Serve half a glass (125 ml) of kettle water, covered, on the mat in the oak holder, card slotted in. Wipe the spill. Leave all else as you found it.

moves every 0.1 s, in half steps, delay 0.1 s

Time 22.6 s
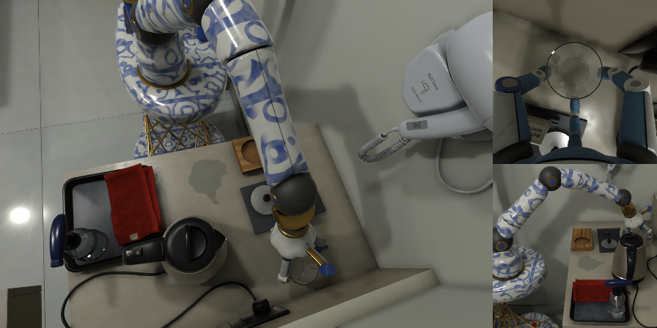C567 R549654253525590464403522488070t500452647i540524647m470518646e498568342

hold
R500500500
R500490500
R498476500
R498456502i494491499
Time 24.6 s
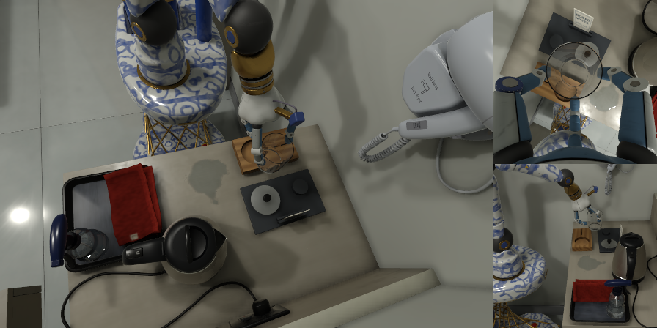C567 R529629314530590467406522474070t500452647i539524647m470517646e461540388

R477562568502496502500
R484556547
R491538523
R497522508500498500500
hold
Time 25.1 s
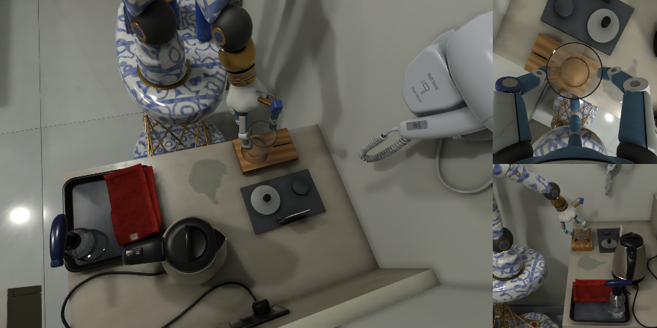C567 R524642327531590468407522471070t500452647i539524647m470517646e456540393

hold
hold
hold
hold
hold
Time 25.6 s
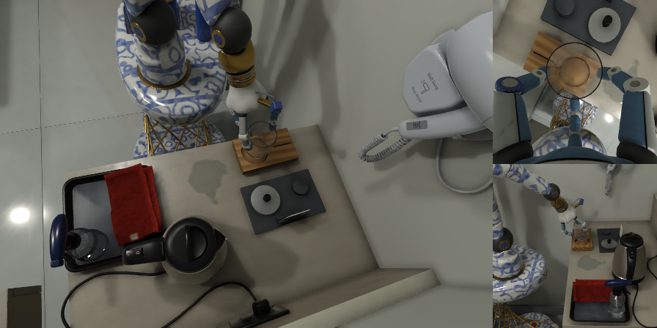C567 R525643327531590469407522471070t500452647i539524647m470517646e456540393

hold
hold
hold
R498504500
R498508500
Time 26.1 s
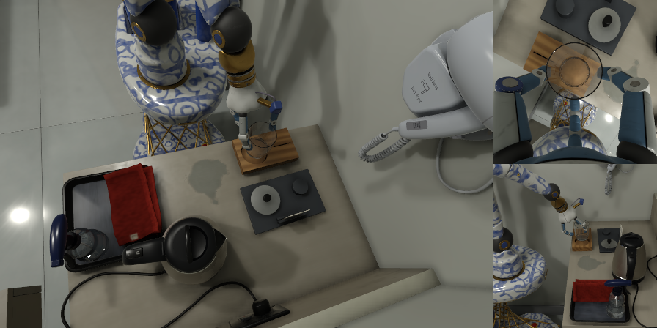C567 R525643327531590469407522471070t500452647i539524647m470517646e456540393

R498516500
R498522502
R498524502
R500522502
R500518500
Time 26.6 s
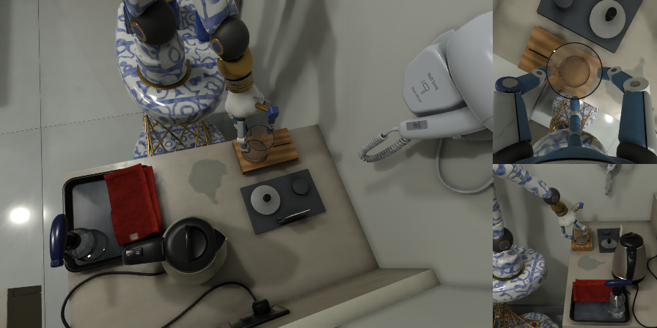C567 R524648328531590469407522471070t500452647i539524647m470517646e459540391

R500512500
R500508500
R500504500
hold
R498500500
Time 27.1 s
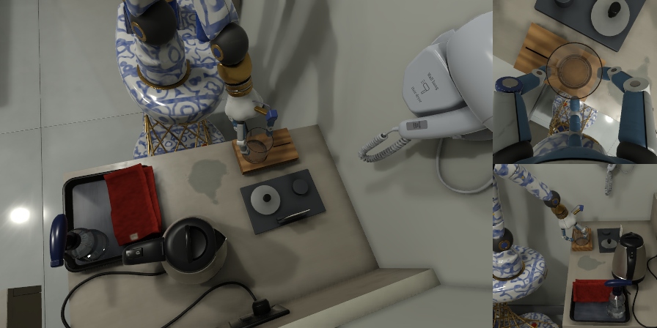C567 R524651328531590469407522471070t500452647i539524647m470517646e461540389

hold
hold
Rt500505499i496494499
Rt500502500i499498500
Rt500499500i501500500
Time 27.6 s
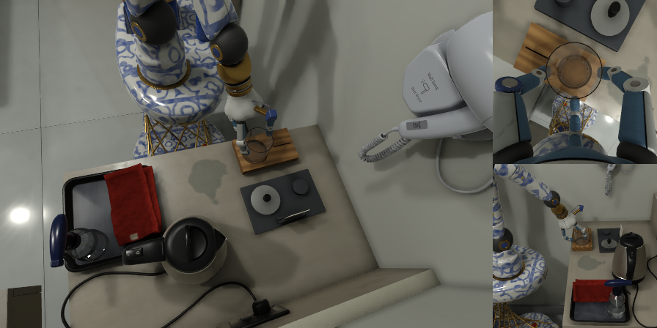C567 R524651328531590469407522471070t500451647i539524647m470517646e461540389

Rt500499500i501501500m499501500
Rt500498500i501501500m498501500
Rt500498500i502501500m497502500
Rt500494500i505502500m493504500
Rt500492500i507503500m485508501
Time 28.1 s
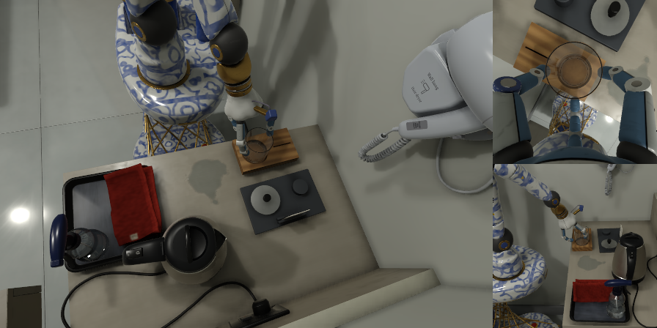C567 R524651328531590469407522471076t500448647i542525647m468519646e461540389

Rt500495500m486508501
Rt500500499
Rt500502500m495503500
Rt500502500
hold
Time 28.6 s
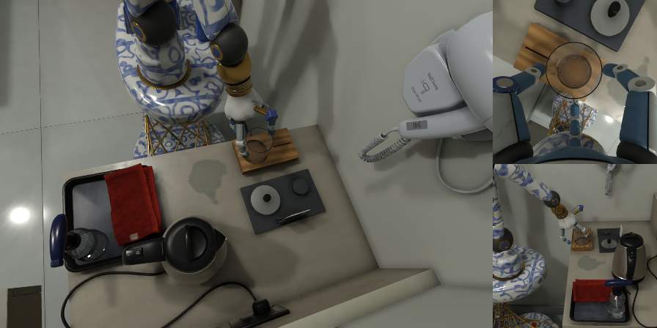C567 R524651328531590469407522471095t500444647i548528647m453527647e461540389

R500494500
R498484500
R496468503
R494452503
R490426501
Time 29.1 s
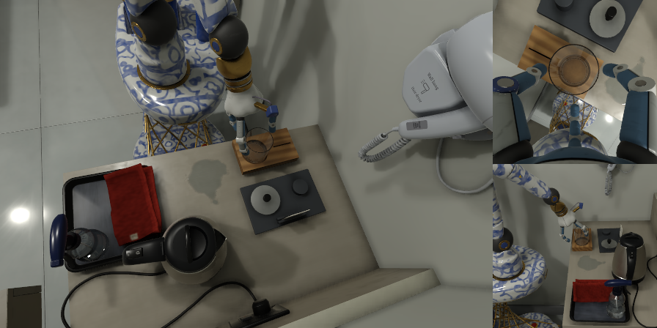C567 R523645328531590469407522471095t500445647i548528647m452528647e456540393

R485404496500496500500
R480394485500492498500
R476392471500488498500
R473394463498486498500e463508507
R470398460497486496500
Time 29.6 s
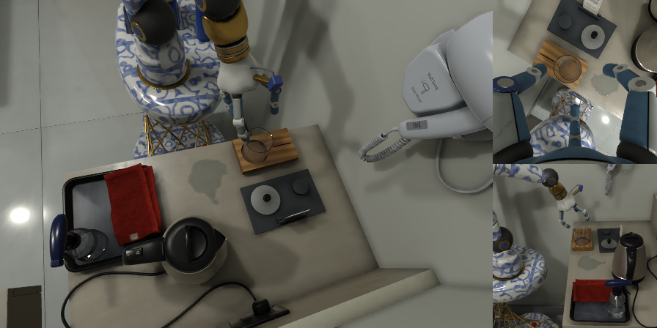C567 R519621324534589470409523465095t500445647i548528647m452528647e446542400

R463412451497484496500
R455428438497478496500
R445454423497470494500
R435480414495466495500
R433494409495466493500
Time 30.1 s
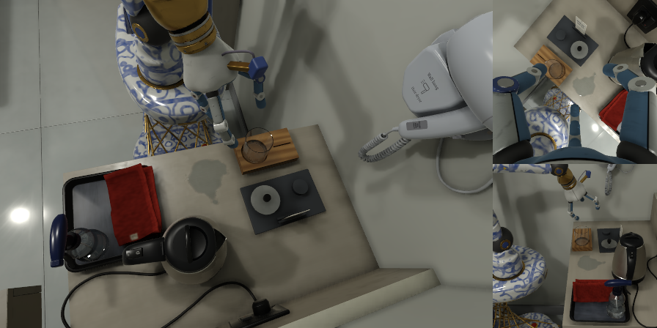C567 R505602307545586478422527443095t500445647i548528647m452528647e443542395

R430502405495464493500
R430504407495466495500
R430500407493466495500
R432500405493464493500
R430504403495464493500
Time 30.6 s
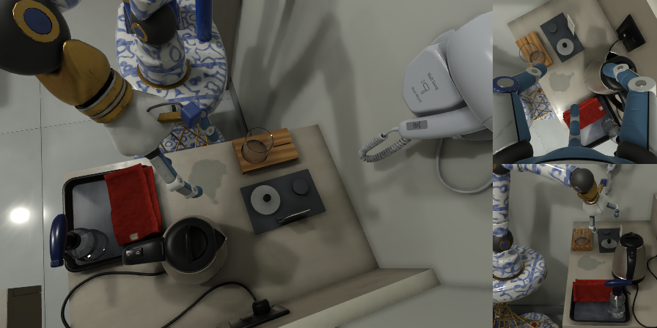C567 R489601286555583490443528423095t500445647i548528647m452528647e469542375

R428512405497464490500
R429520409497464490500
R433540414497466490500e428580375
R438558422497472492500e411578399
R447574437495478493500e420574422
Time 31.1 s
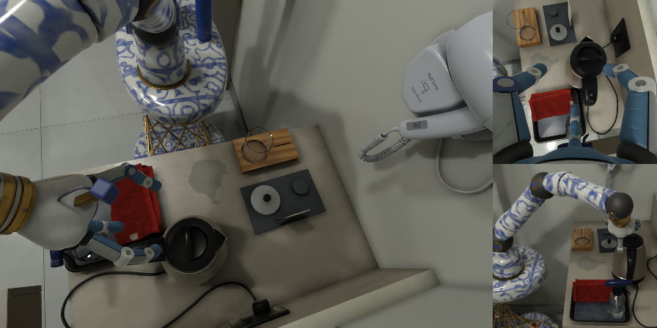C567 R472607263562578507474529408095t500445647i548528647m452528647e468562336

R461586451495484495500
R480580473497492496500
R494562489
R500536500500500500500
hold
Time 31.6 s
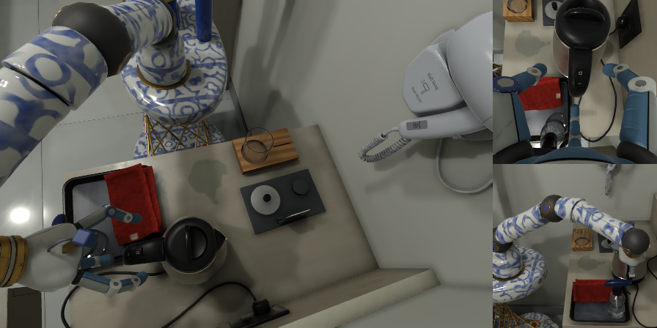C567 R465625255563576512485527405095t500445647i548528647m452528647e457577322

R500500500
hold
hold
hold
hold
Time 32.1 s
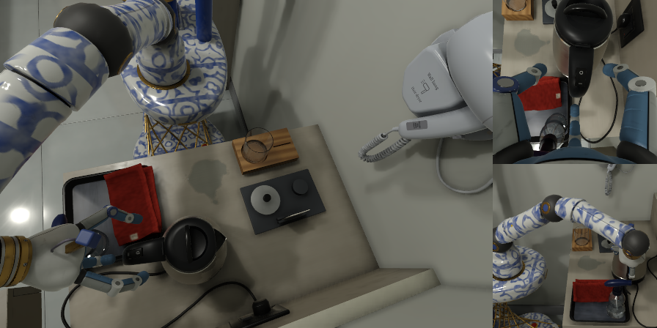C567 R465626255563577512485527405095t500445647i548528647m452528647e457577322

R500506500
R500514498
R502526498500502498500
R504534497499502496500
R504540497501502494500
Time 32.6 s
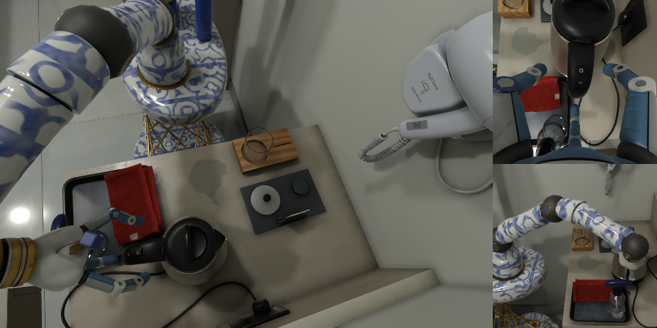C567 R465630254564576511484527405095t500445647i548528647m452528647e457577322

R504540497
R504534497501500496500
R506522499501500494500
R504512501
R502508502
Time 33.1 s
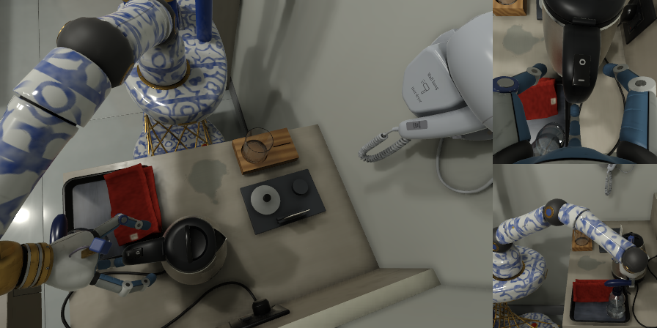C567 R466638254568572512485529406095t500445647i548528647m452528647e457580320

hold
hold
hold
Rt500523500i485491500m503499500
Rt500515504i491494503
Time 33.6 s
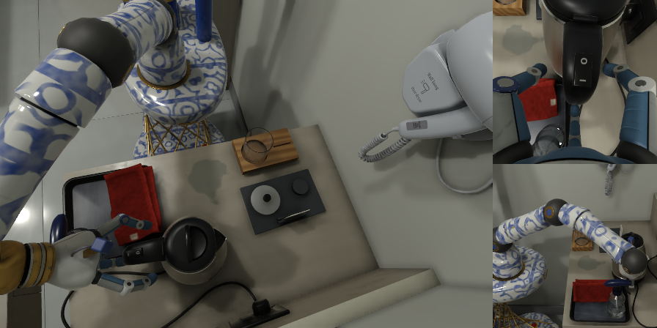C567 R467639254568572512485529406094t500446647i547528647m452528647e457580320

Rt500514503i492495503m502499500
Rt500515501i491495502
Rt500519499i489494501
Rt500520498i488493500
Rt500515497i488493499
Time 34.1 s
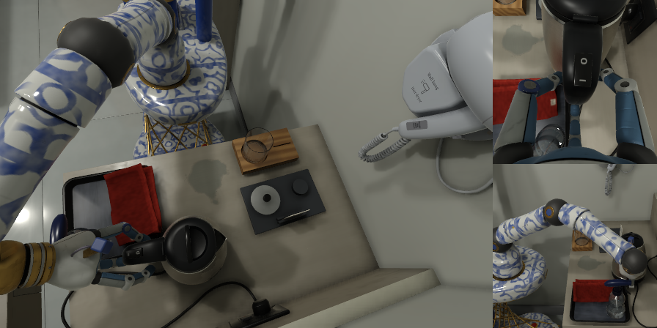C567 R467639254568572512485529406059t500476649i531518650m454527647e457580320

Ri487493498
Ri487493498
Ri488493498
hold
hold
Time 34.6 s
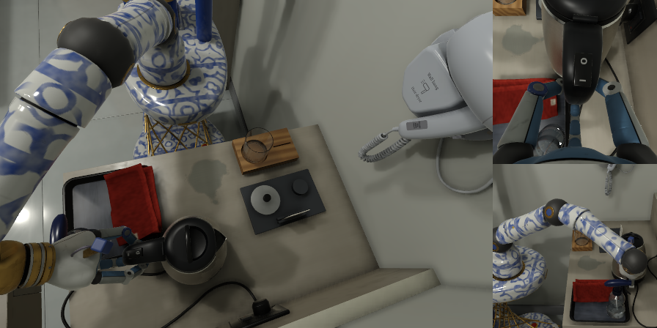C567 R467639254568572512485529406037t500488647i513508648m454527647e457580320

Rt500503500i496498499m502498500
Rt500505500i494496499m504497500
hold
Rt500505500i496497500m504498500
Rt500500499i500500499m504498500
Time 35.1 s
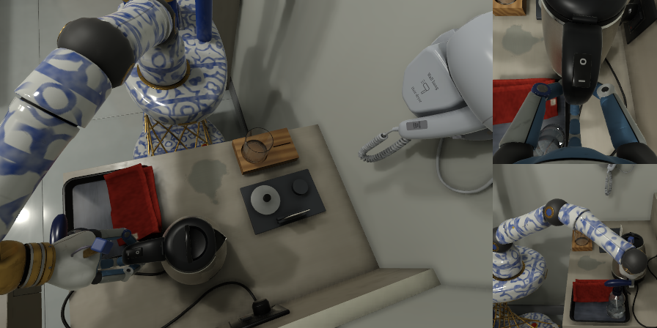C567 R467639254568572512485529406027t500492647i507504647m458524647e457580320

R500500500500500498500t500500499m504498500
Rm504497500
Rm504497500
Rm501500500
Rt500508496i490493494m511494498
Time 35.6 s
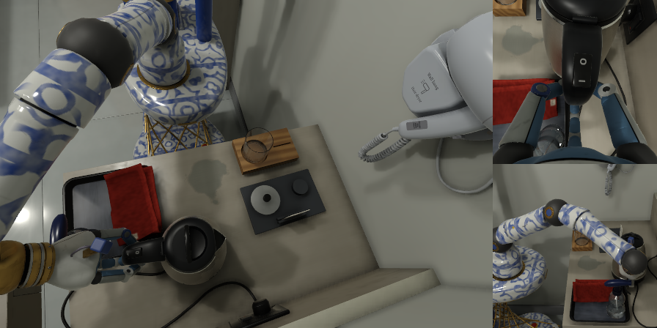C567 R467639254569572512485529406025t500491646i507505647m462522647e457581320

Rt500514492i483489488m519489494
Rt500514492i482489488m520488494
Rt500515490i482487485m522487492
Rt500517489i480484483m524485491
Rt500518489i481483482
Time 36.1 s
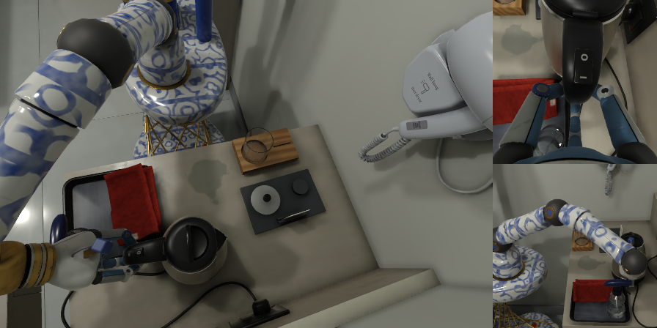C567 R467639254568572512485529406017t500495644i502505644m467520646e457581320

Rt500518489i480482482m524485491
Rt500519488i480481481m524485490
hold
Rt500517490i482482483m522486492
Ri482481483
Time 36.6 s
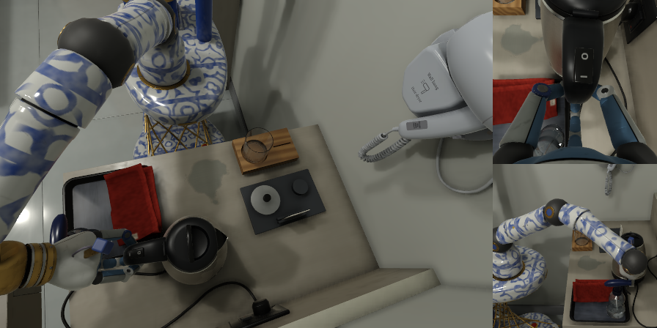C567 R467639254568572511485529406016t500495645i502505645m468519646e457580320

hold
Rt500518489
Ri483481483
Ri483480483
hold
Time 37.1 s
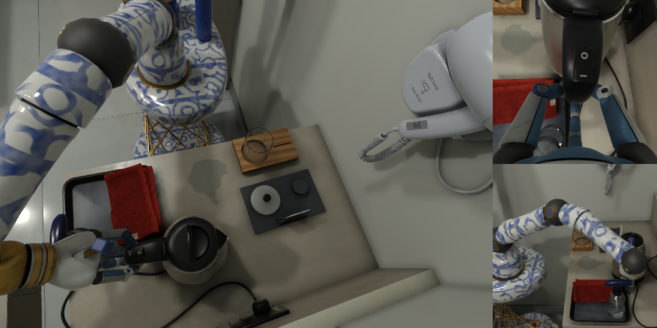C567 R467639254568572511485529406016t500494645i502504644m468519646e457580320

Rm521486492
hold
R498494502i484479483
R498492502t500519488
hold
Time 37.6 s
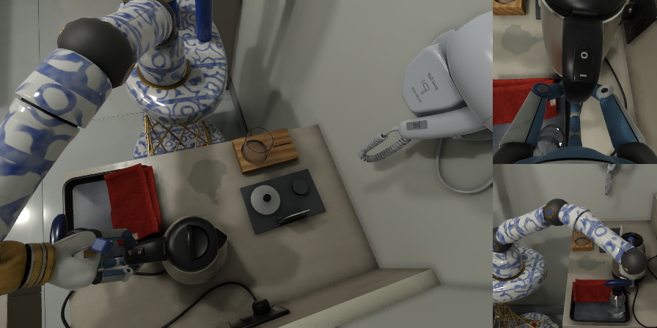C567 R467639254568572511485529406016t500494645i502504645m468519646e457580320

Rm520486492
hold
Ri484479483
R498492502
R498488502t500520487m520487492
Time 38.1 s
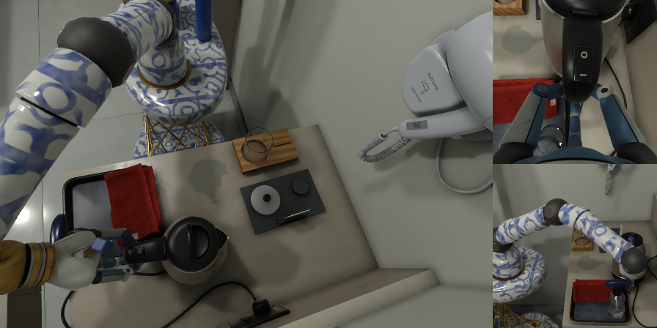C567 R467639254568572511485529406016t500494645i502504645m468519646e457580320

R498482500501500496500t500521486i483478481m522486491
R498476500501500492500t500524483i480476477m525484489
R496468503t500526481i477475474m529482487
R497458505501500492500t500528480i475475472m530480486
R497448505501500490500t500528479
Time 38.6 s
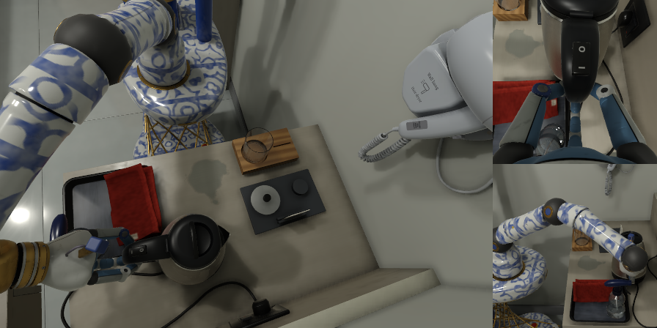C567 R467634254569572511485529406017t500494645i503503645m467521645e456579320

R498454502m530479487
R498468502501500490500
Rm529479487
hold
hold
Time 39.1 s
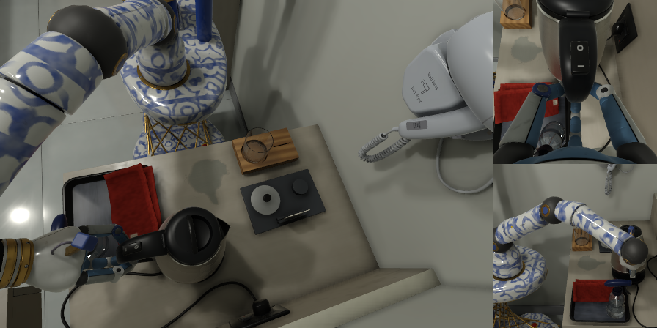C567 R467627254570570511486529405017t500494645i503503645m468521644e455577322

hold
hold
hold
Rt500529478m528479488
hold
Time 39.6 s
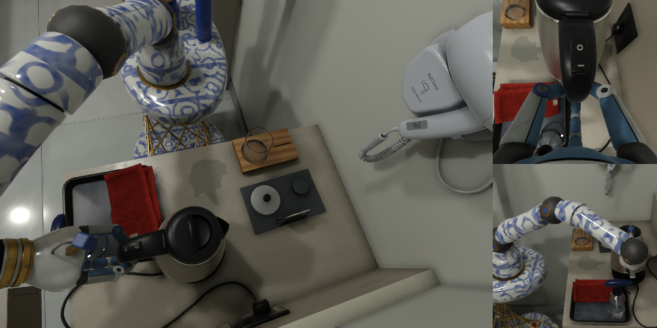C567 R467628254570570511486529405017t500494645i503503645m468521644e455577322

hold
R505486523500500500500
R511478547499500508500
R516470572498502514500t501529477i475474471m527478488
R518468584497502519500
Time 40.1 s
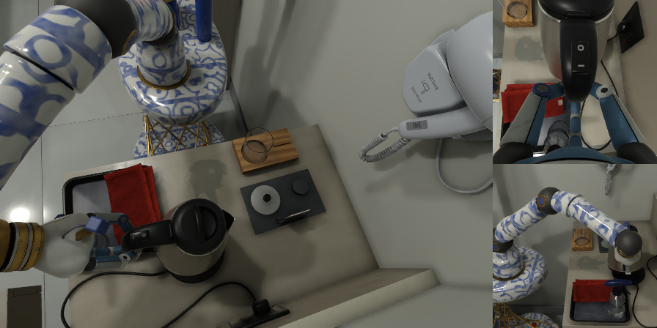C567 R468626260565575509483526405017t500494645i503503645m468521644e459571326

R519466592495502523500
R521464594495504523500t500526482i470481471m533479485
R519464592497504523500
R519464590497502523500
R521464590497502525500
